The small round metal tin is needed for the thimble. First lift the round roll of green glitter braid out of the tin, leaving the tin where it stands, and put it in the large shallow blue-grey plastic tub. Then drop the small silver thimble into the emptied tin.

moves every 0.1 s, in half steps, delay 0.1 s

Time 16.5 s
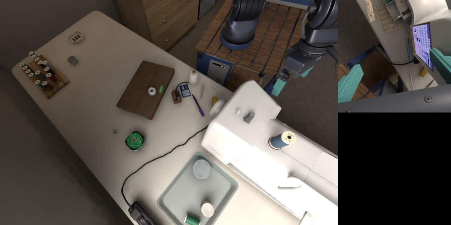C565 R588615326511599487416502446110e589499445

hold
R494492502500502500500
R486478503498506502500
R468456506496514504500
R448434507496520506500
R422422507494528506500
R400416506492532508500
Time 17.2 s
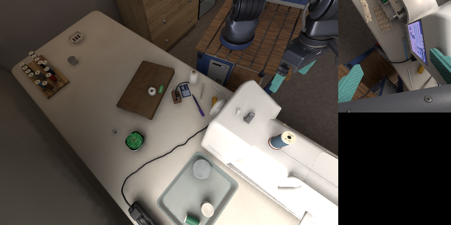C565 R582607327508598484412499453110e589498451

R382426503490534509500
R368438498490536509500
R357460490490536509500
R355478485488536509500
R351494481488536509500
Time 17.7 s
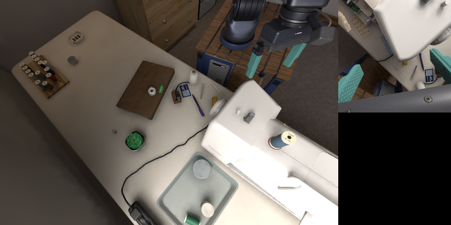C565 R558595326498597477403492476110e588498454

R351504481486536507500
R350514479486536507500
R352520477484536507500
R354528477484536507500
R356536474484536505500
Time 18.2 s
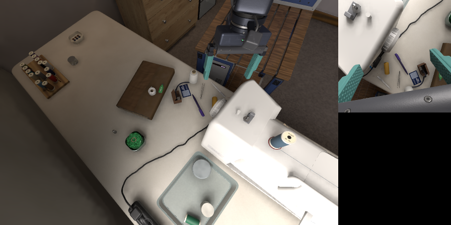C565 R528596322487595470401487501110e584499445

R358544474482534505500
R362554472482534505500
R366562474482534505500
R372572472482534505500
R376580471480534503500
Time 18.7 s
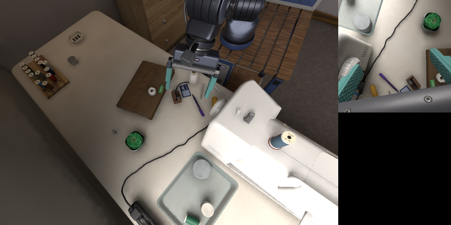C565 R503605317478591465404486524110e579501434

R384588471478532503500
R390596472478532503500e454536405
R396602472478532503500e460542398
R400606472478532501500e456548396
R404606472476532501500e444552405
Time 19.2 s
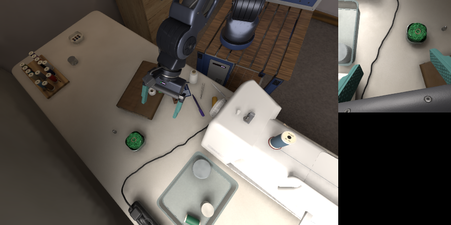C565 R477625310466584458413490549110e568509411

R408604473478530501500
R416596477478528501500
R431580480482522501500
R447560485486516501500
R467538490490510501500
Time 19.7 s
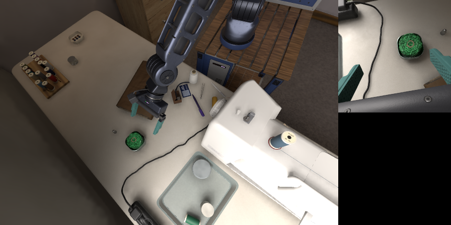C565 R461643306458578454424497565110e556517400

hold
hold
hold
hold
hold
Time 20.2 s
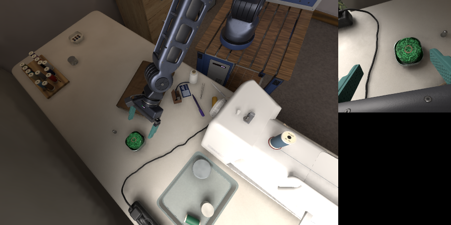C565 R457648305456576453427500568110e549520399

R492510496500500500479
R482524493
R463546490
R449564487
R437582484
R433588480
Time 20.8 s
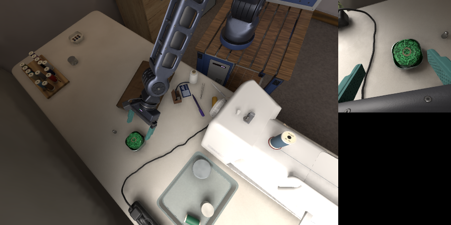C565 R451655303456576453427500568089e539526396

R439590480
R451584479
R465568482
R477552487
R490530493
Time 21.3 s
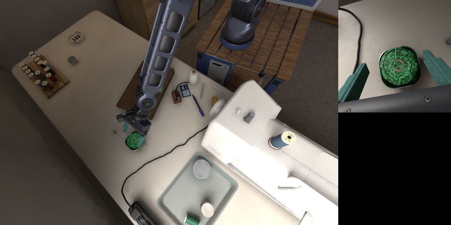C565 R441671299456576453427500568089e526536392

R494514498500502500500
R500504498
hold
hold
hold
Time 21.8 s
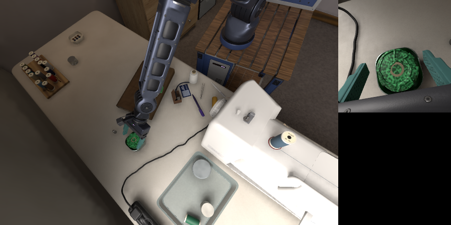C565 R440674298456576453427500569089e523539391

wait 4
R500510502500498500491
R500522504
R500530504
R502530500
R500522500
